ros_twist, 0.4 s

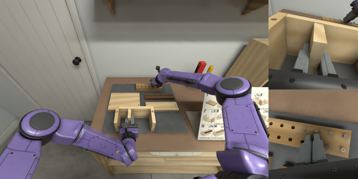R 719 -340 59, 57 5 -82, 8 -100 0, 6. L 478 -91 55, 94 -26 -21, -26 -96 0, 22. Base. Head -15 43. Camera 130 -22 616, 70 -19 -68, -27 -96 0

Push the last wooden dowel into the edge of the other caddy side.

right_twist: {linear: {x: -0.001, y: 0.003, z: 0.051}, angular: {x: 0.00, y: 0.00, z: 0.01}}
right_gripper: {position: 0.000}
left_twist: {linear: {x: 0.000, y: 0.000, z: 0.000}, angular: {x: 0.00, y: 0.00, z: 0.00}}
left_gripper: {position: 0.000}
cmd_vel: {linear: {x: 0.000, y: 0.000}, angular: {z: 0.000}}
head: {pan: 0.00, tilt: 0.00}
